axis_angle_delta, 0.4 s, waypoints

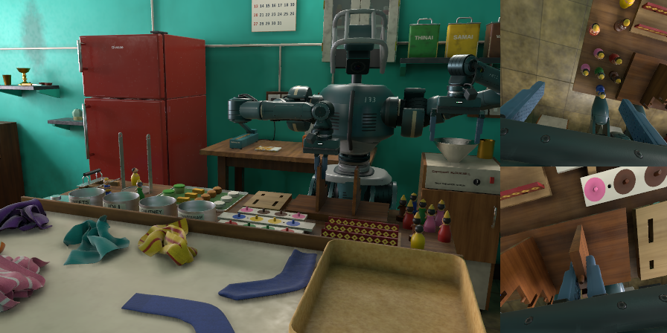R 380 -62 140, 0 0 -100, -1 -100 0, 10. L 355 324 280, 1 0 -100, 0 -100 0, 110. Base. Camera 1738 170 475, -92 -32 -22, -33 94 1

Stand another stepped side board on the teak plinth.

right position: 0.0 0.0 0.0; gripper: 2.8
left position: 0.0 0.0 0.0
base: 0.0 0.0 0.0
